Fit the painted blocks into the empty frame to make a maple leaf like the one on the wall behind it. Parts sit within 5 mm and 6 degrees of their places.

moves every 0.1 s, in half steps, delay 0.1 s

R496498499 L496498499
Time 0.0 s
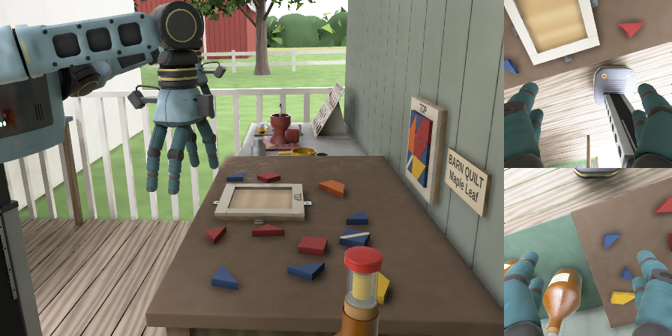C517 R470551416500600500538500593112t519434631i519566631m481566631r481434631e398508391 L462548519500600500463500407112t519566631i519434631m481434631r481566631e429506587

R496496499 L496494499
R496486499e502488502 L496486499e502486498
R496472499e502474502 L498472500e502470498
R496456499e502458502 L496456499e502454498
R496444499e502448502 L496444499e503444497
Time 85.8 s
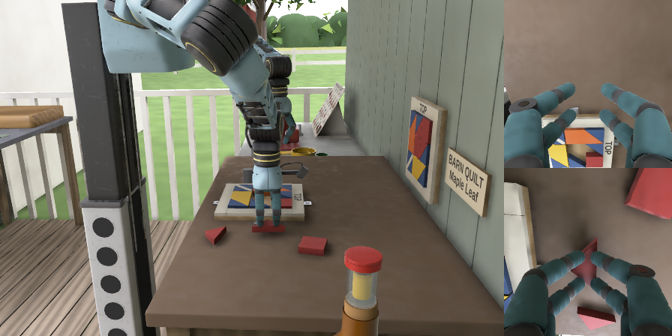C517 R506601482500600500500500400006t520489630i519511630m481511630r481488630e485500425 L519579586500600500599500488029t518523631i519477631m481477631r481523631e486496649

R497460562500542500500t499506498i500491496m500491496r500510496
R496474589500560500500t499505499i500493497m500493497r500508497 L498500500
R496488613500578500500t499505498i500492496m500492496r500509496
R495494627500586500500t499506498i500490496m500490496r500511496
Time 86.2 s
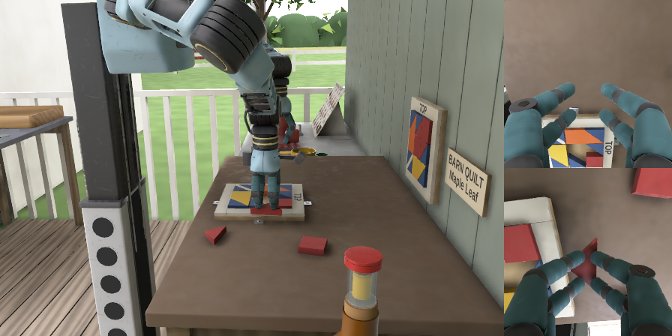C517 R505595492500600500475500403006t520489630i519511630m481511630r481488630e488500427 L519579586500600500599500488029t518523631i519477631m481477631r481523631e486496649

R495498625500586500500t499507497i500489495m500489495r500512495
R494500613502578500500t499508497i500488495m500488495r500513495
R493506587502562498500r500513494e520538569
R495512561502544498500
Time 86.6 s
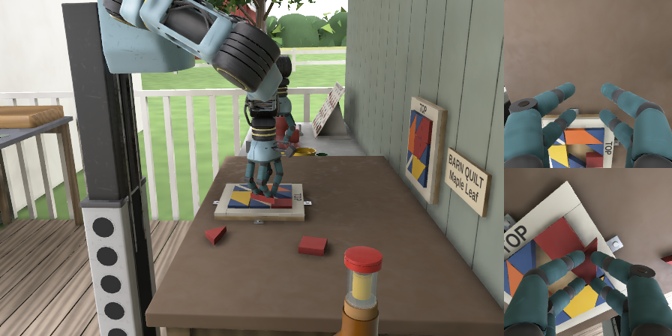C517 R505594513500600499434499425006t520489630i519511630m481511630r481488630e495509441 L519579586500600500599500488029t518523631i519477631m481477631r481523631e486496649

R497512534502526498500
hold
hold
hold
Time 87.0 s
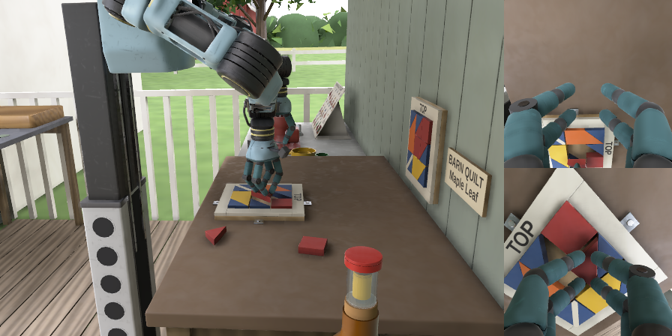C517 R505596519500600500423500436006t520489630i519511630m481511630r481489630e496513448 L519579586500600500599500488029t518523631i519477631m481477631r481523631e486496649

hold
hold
hold
R498498496
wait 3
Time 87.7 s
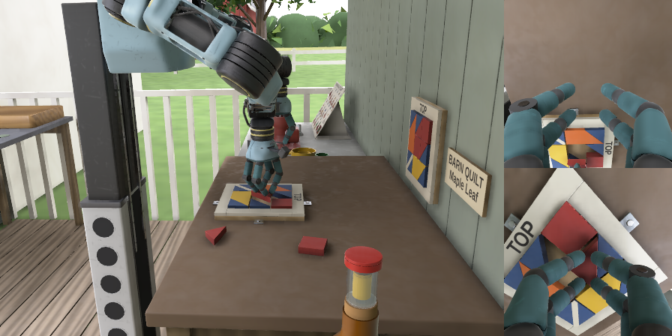C517 R505596519500600500423500436006t520489630i519511630m481511630r481489630e496513448 L519579586500600500599500488029t518523631i519477631m481477631r481523631e486496649

hold
R498502498
R498504496
R498506496
R498510496
R498512498
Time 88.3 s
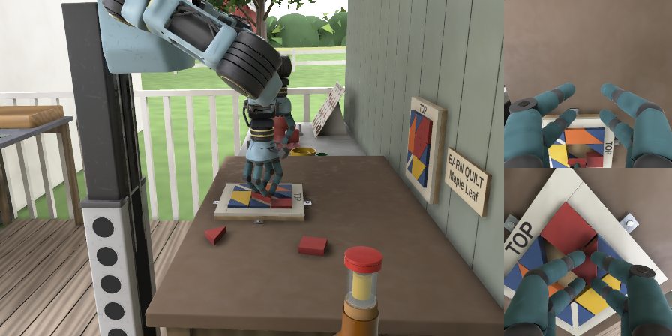C517 R505597518500600500423500436006t520489630i519511630m481511630r481489630e496513448 L519579586500600500599500488029t518523631i519477631m481477631r481523631e486496649

R498512500
R498512500
R498512500
R498512496
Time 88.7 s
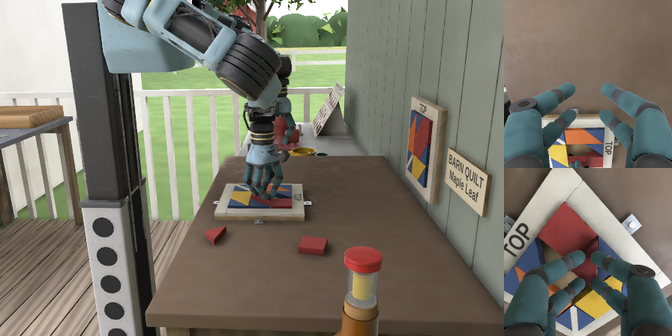C517 R505599518500600500423500436006t520489630i519511630m481511630r481489630e496514448 L519579586500600500599500488029t518523631i519477631m481477631r481523631e486496649

R497510494
R497506492
R497504494
hold
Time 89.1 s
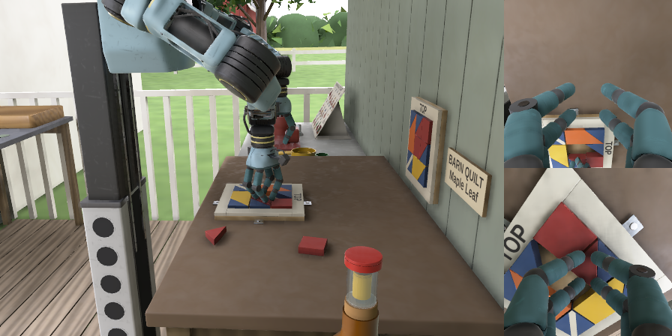C517 R505601518500600500423500436006t520489630i519511630m481511630r481489630e495515448 L519579586500600500599500488029t518523631i519477631m481477631r481523631e486496649

hold
Rt499506497i500490495m500490495r500511495
Rt499499499i500498498m500498498r500502498
Rt499491501i500508501m500508501r500492501
R500496498t499488501i500512501m500512501r500489501
R500486498i500512502m500512502r500489501
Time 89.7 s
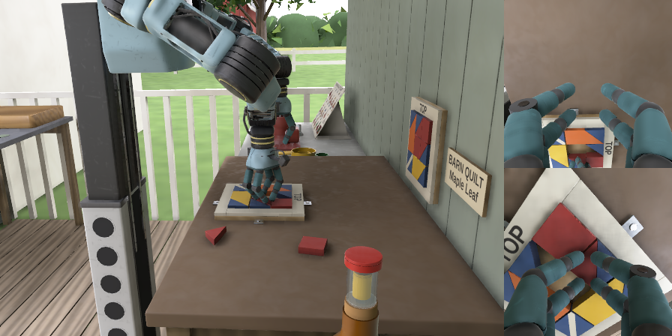C517 R504601518500600500423500436008t519487630i519511629m481511629r481488630e495515448 L519579586500600500599500488029t518523631i519477631m481477631r481523631e486496649

R498476496500502500500
R489472487500510500500r500497500
R478474472498522500500i500501500m500501500
R460482449500538502500
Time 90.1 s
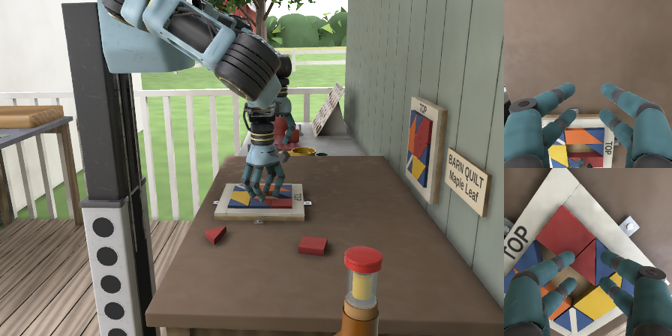C517 R504598517500600500422500437029t519477631i519523631m481523631r481477631e495514447 L519579586500600500599500488029t518523631i519477631m481477631r481523631e486496649

R444490427500552500500
R430498408500566500500
R423500396500576500500
R416500391500580502500
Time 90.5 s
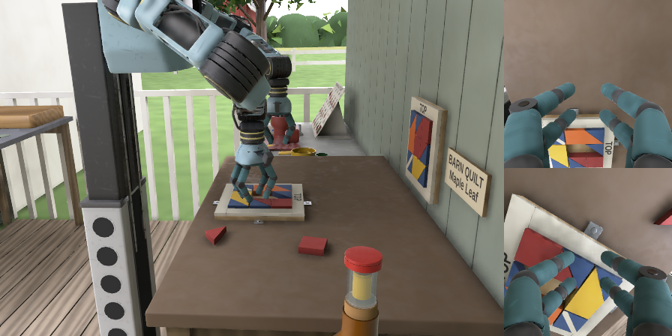C517 R497596507501600500408501460030t519477631i519523631m481523631r481477631e488513436 L519579586500600500599500488029t518523631i519477631m481477631r481523631e486496649

R416500391500580502500e402474408
R421504398498576502500
R432510409498568500500
R446516430498552500500
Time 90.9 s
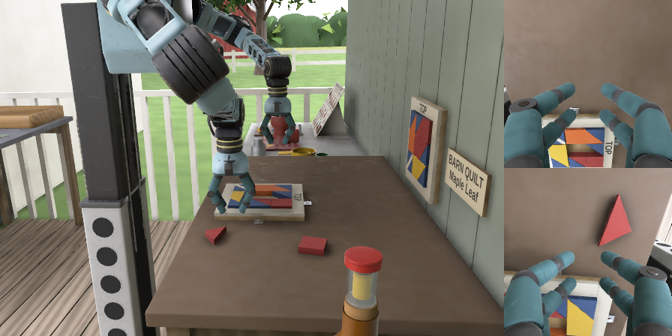C517 R483596489500600501400500505030t519477631i519523631m481523631r481477631e472510420 L519579586500600500599500488029t518523631i519477631m481477631r481523631e486496649

R462518449498538500500
R478514472
R489508487
R496502496500502500500
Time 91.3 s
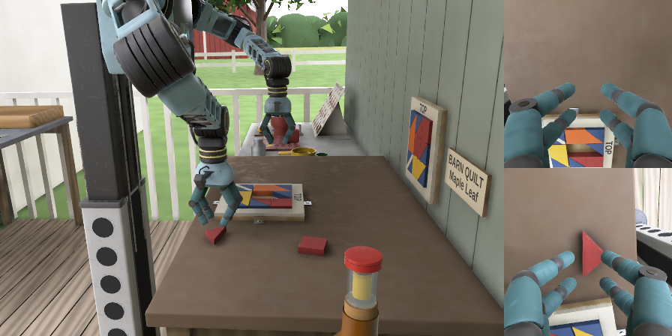C517 R476599479500600500405500530030t519477631i519523631m481523631r481477631e462507414 L519579586500600500599500488029t518523631i519477631m481477631r481523631e486496649

hold
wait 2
R498500500
hold
R498500502
